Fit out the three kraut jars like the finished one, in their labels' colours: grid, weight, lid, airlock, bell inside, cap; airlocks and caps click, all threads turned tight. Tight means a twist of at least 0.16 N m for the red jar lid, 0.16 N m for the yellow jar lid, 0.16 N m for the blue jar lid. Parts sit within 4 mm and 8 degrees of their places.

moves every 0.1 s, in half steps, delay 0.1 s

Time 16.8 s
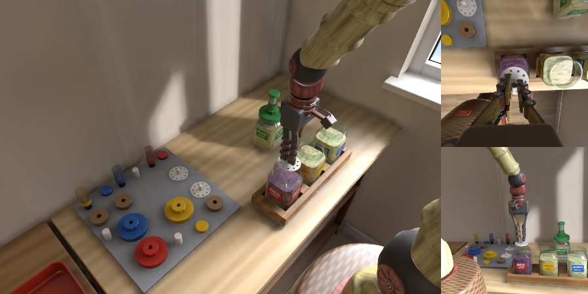C544 R548656407500600500569500572009e565510337

R500496496
hold
R500496496
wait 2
R499512497
R499532497
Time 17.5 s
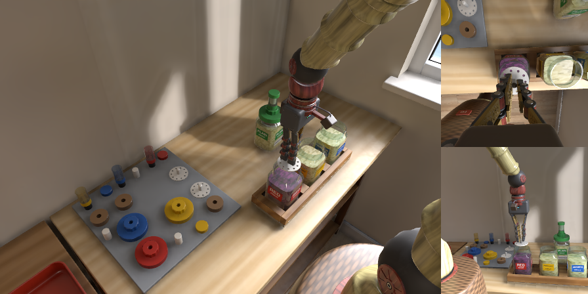C544 R548656407500600500569500572009e565510338

R500548500
R500554500
R501550498
R502540496
R502524496
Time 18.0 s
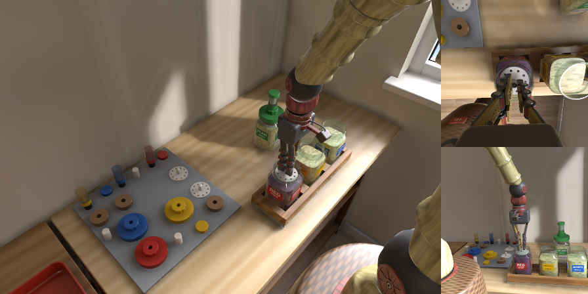C544 R548669407500600499569501572009e563516346

R500512496
R500502496
hold
hold
R501498498500500500510
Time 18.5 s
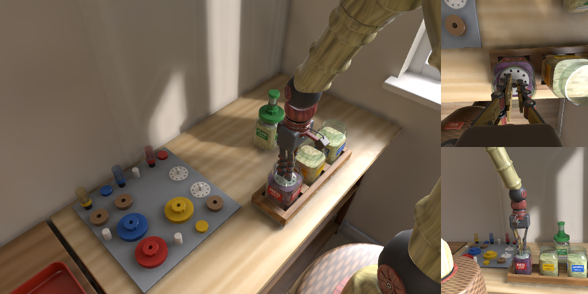C544 R548673407500600500569500572009e563517348

R501498498500500500508
hold
hold
hold
hold
R499494497
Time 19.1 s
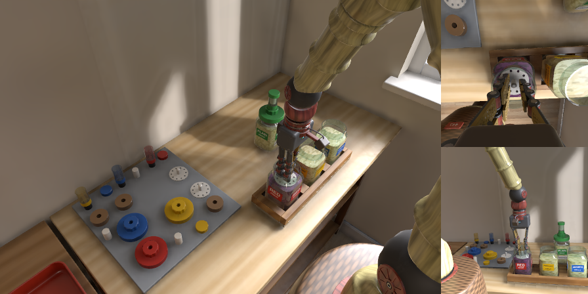C544 R548673407500600500569500572017e563518348

R499484497
R502470496
R502450496
R497438497
R476444505
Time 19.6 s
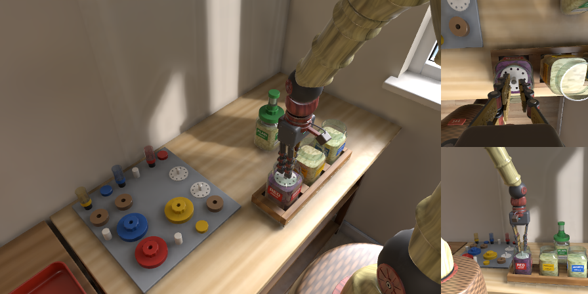C544 R548667407500600500569500572017e564515344

R451464514
R417490526
R390512534
R380528536
R379534535
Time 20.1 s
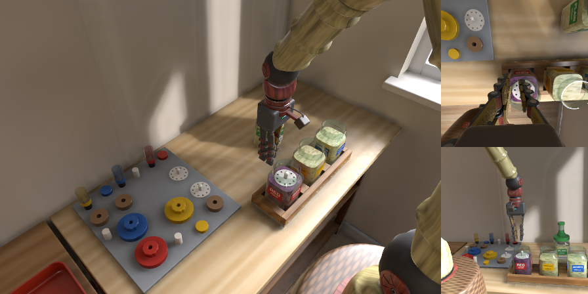C544 R531661412501600500569500572017e557515346

R381538534
R381540534
R383546535
R383550535
R385552536
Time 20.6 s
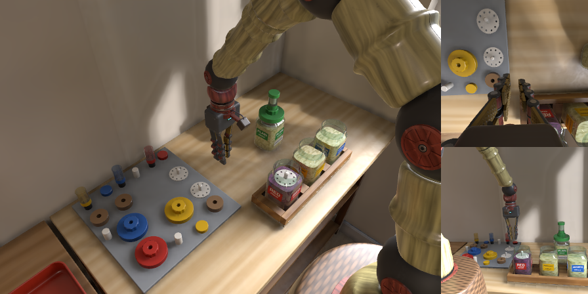C544 R495674424501600499569500572017e533533362

R387554535
R393554533
R405550529
R432536521503498503500
R460522511
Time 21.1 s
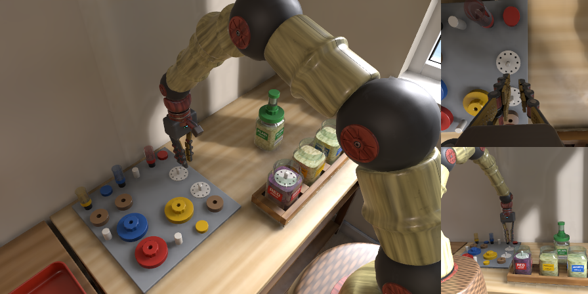C544 R466688433501600499569500572017e516552370

R483506504
hold
hold
R504498502
hold
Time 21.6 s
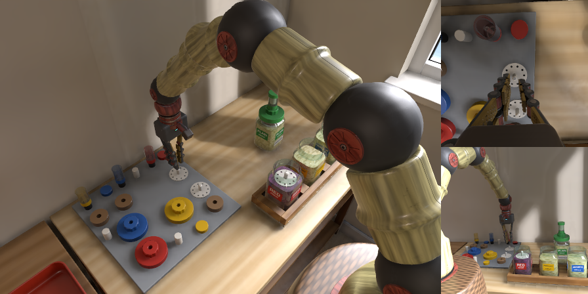C544 R462690433500600500569500573017e515554371

hold
R502496501
R502496501
hold
hold
R503514499500500500513
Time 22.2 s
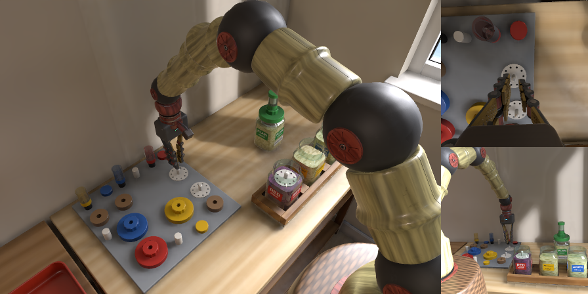C544 R462690434500600500569500573017e515554371

R502530496
R502542496
R501538498
R503522499
hold
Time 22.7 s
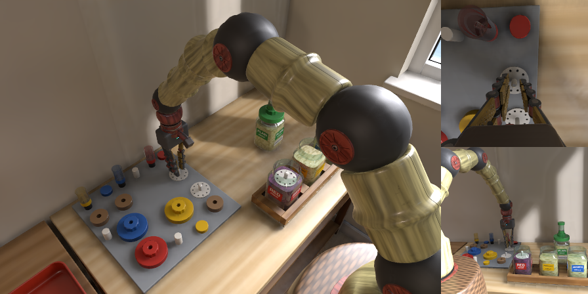C544 R462700434500600500569500573025e513559373

hold
hold
hold
hold
R503498499500502500470
hold
